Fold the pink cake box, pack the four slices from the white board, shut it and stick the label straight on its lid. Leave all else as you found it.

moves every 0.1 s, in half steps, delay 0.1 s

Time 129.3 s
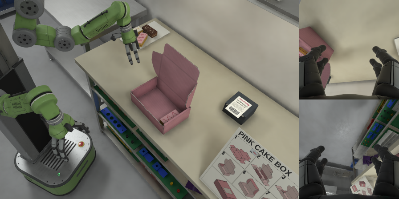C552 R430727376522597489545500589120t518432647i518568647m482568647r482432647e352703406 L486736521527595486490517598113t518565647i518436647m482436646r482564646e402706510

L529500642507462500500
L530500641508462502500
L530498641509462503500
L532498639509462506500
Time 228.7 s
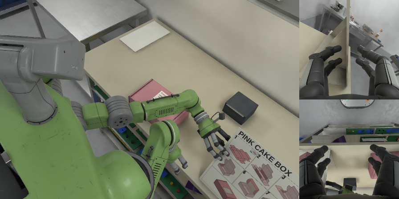C552 R523732363516598513434500575102t518441647i518559647m482559647r482440647e482704293 L578728367552524418434450444033t518524647i518475646m482475646r482525647e473699394

Lt500495500i500505500m500505500r500495500
Lt500495500i500505500m500505500r500495500
Lt500495500i500505500m500505500r500495500
Lt500495500i500505500m500505500r500495500
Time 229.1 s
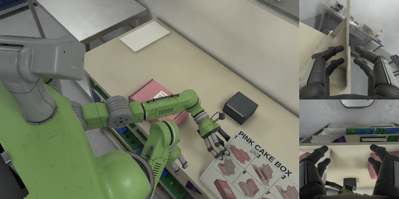C552 R523732363516598513434500575102t518441647i518559647m482559647r482440647e482704293 L578727367552524418434450444021t518518647i518481646m482481647r482519647e473699394

Lt500495500i500505500m500505500r500495500
Lt500495500i500505500m500505500r500495500
Lt500495500i500505500m500505500r500495500
Lt500495500i500505500m500505500r500494500
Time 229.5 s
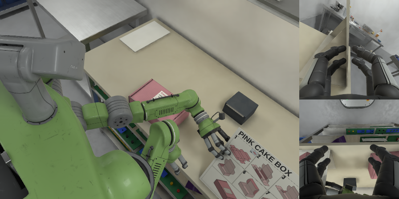C552 R523732363516598513434500575102t518441647i518559647m482559647r482440647e482704293 L578727367552524418434450444010t518512647i518486647m482486647r482513647e473699394

Lt500495500i500505500m500505500r500494500
Lt500495500i500505500m500499500r500494500
Lt500496500i500505500m500498500r500495500
Lt500497498i500505498m500506498r500495498
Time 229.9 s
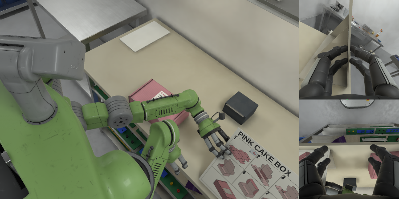C552 R523732363516598513434500575102t518441647i518559647m482559647r482440647e482704293 L578728367552524418434450444001t518507647i518490647m482489647r482507647e473699394

Lt500491495i500514493m500515494r500488493
Lt500486492i500522488m500523489r500480488
Lt500485492i500523487m500522489r500479488
Li500522488
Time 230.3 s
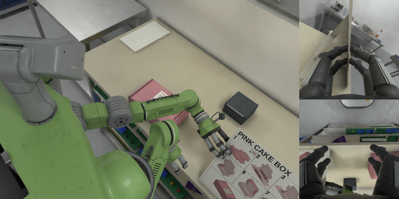C552 R523732363516598513434500575102t518441647i518559647m482559647r482440647e482704293 L578728367552524418434450444000t518506646i518492646m482492646r482505646e473699394

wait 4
L496496501
hold
hold
hold
L486498512
L476498525
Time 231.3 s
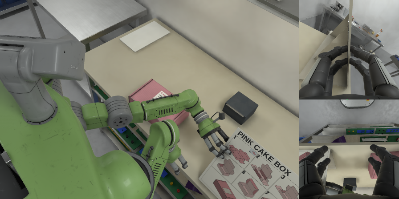C552 R523732363516598513434500575102t518441647i518559647m482559647r482440647e482704293 L577727367552524418434450444000t518506646i518492646m482492646r482505646e472699394

L463498539
L457498547
L451498554
L450498555
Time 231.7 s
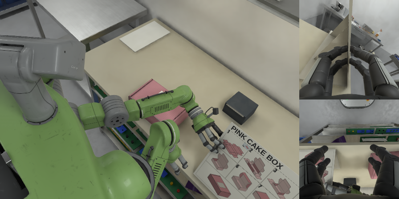C552 R523732363515598513434500575102t518441647i518559647m482559647r482440647e482704293 L570727376552524418435450443000t518505646i518492646m482492646r482505646e466701397

L448498556
L449498557
L449498557
L450498555
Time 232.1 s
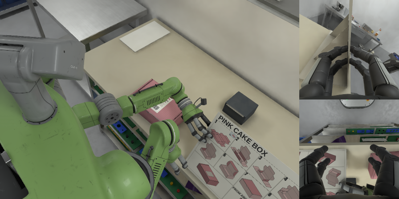C552 R523732363515598513434500575102t518441647i518559647m482559647r482440647e482704293 L560727388552524418435450443000t518505646i518492646m482492646r482505646e460702400

L450498555
L450498555
L451498554
L455498551
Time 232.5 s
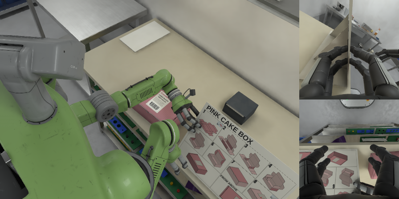C552 R523732363516598513434500575102t518441647i518559647m482559647r482440647e482704293 L550727399552524418435450443000t518505646i518492646m482492646r482505646e456701404

L463498541
L472498530
L478498522
L480498520
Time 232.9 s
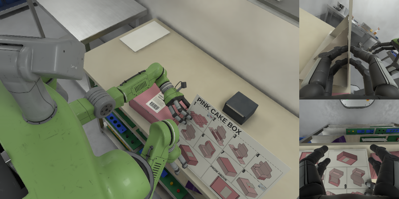C552 R523732363516598513434500575102t518441647i518559647m482559647r482440647e482704293 L543727407552524418434450443000t518505646i518492646m482492646r482505646e454701407

L486498512
hold
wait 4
L501498497
hold
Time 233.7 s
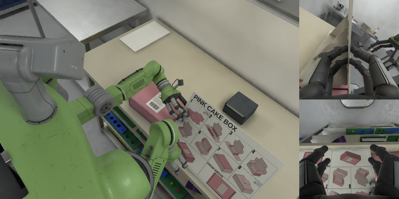C552 R523732363516598513434500575102t518441647i518559647m482559647r482440647e482704293 L541727410552524418434450444000t518505646i518492646m482492646r482505646e454700408

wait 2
Lt500493496i500512494m500511495r500490495
Lt500499500i500501500m500501500r500499500
Lt500501500i500499500m500499500r500501500
Lt500501500i500498500m500498500r500501500
Lt500502499i500498499m500498499r500502499
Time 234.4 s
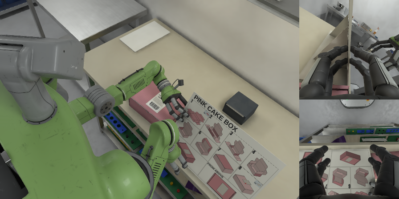C552 R523732363516598513434500575102t518441647i518559647m482559647r482440647e482704293 L541727409552524418434450444002t518507646i518490647m482489646r482507646e454700408

Lt500503499i500498499m500498499r500503499
Lt500509500i500492500m500492500r500510500
Lt500514501i500487501m500487501r500515501
Lt500518501i500483501m500482501r500519501
Lt500517500i500483500m500483500r500518500
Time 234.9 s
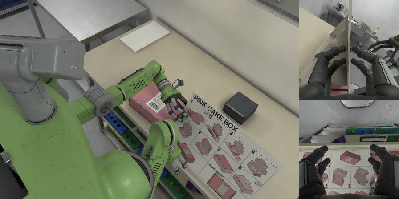C552 R523732363516598513434500575102t518441647i518559647m482559647r482440647e482704293 L541727409552524418434450444022t518518646i518481647m482481646r482518646e454700408

Li500489500m500489500
Lt500506500r500507500
hold
hold
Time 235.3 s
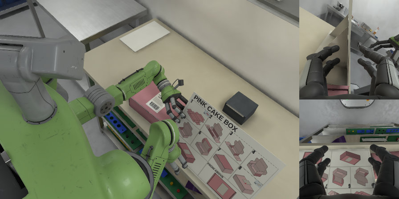C552 R523732363516598513434500575102t518441647i518559647m482559647r482440647e482704293 L541727409552524418434450444049t518533647i518468647m482467647r482533647e454700408

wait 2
L489494512
L472488538
L458482559508502495500
L446482564524506489500
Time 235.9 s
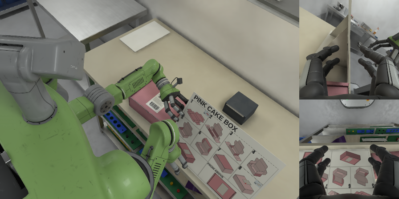C552 R523732363516598513434500575102t518441647i518559647m482559647r482440647e482704293 L538726414552524418434450443049t518533647i518468647m482467647r482533647e453698411

L438484562544512480500
L429488559564518474500
L423490558578524470500
L420490557584526468500
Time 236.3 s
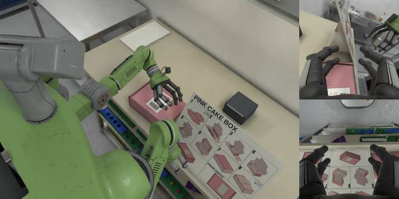C552 R523732363516598513434500575102t518441647i518559647m482559647r482440647e482704293 L525724428550544426424482438049t518533647i518468647m482467647r482533647e446696411

L418492561584528471500
L416496565579530482500
L412498570577532490500
L410500574577532497500
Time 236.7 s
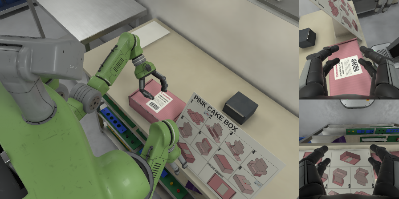C552 R523732363516598513434500575102t518441647i518559647m482559647r482440647e482704293 L508723442549572450414528457049t518533647i518468647m482467647r482533647e439697408

L405502574576532503500e472510480
Re500498500 L403502574573532505500e472516480
L400504570565532508500
L396506568555532511500e475514488
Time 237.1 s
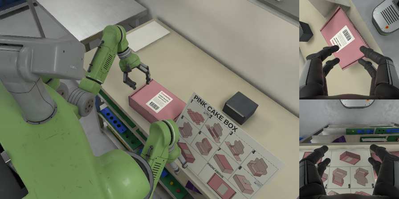C552 R523732363515598513434500575102t518441647i518559647m482559647r482440647e482703293 L488725458541590483409541495049t518533647i518467647m482467647r482533647e433701404

L395508567546530515500e475504490
Re500498500 L394510565542530516500e477508494
Re500498500 L393510563537528516500e477512501
L391506560530526516500e477502508
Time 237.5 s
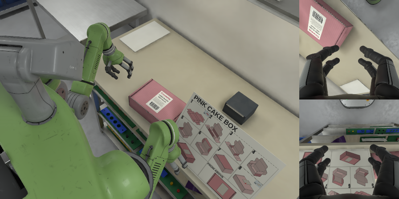C552 R523732363515598513434500575102t518441647i518559647m482559647r482440647e482703293 L467727472532595505408529526049t518533647i518467647m482467647r482533647e428702403

L390506558520524516500e476496518
L388506559515524516500e475490528
Re500510500 L411506547512518514500
L452500522
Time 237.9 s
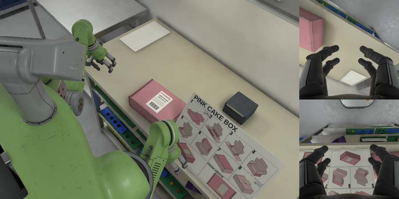C552 R523732363516598513434500575102t518441647i518559647m482559647r482440647e482703293 L444728485523596513412515545049t518533647i518468647m482467647r482533647e424701408

L486500504
hold
hold
hold
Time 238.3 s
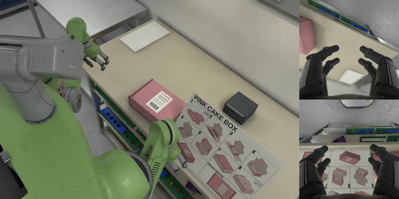C552 R523732363516598513434500575102t518441647i518559647m482559647r482440647e482703293 L441728487522597514412513547049t518533647i518467647m482467647r482533647e423701409

hold
L501498497500502500500
hold
hold
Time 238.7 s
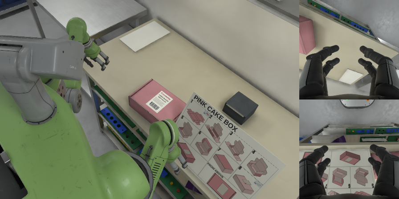C552 R523732363516598513434500575102t518441647i518559647m482559647r482440647e482703293 L441728487522597514413513547049t518533647i518467647m482467647r482533647e424701409

hold
hold
hold
hold
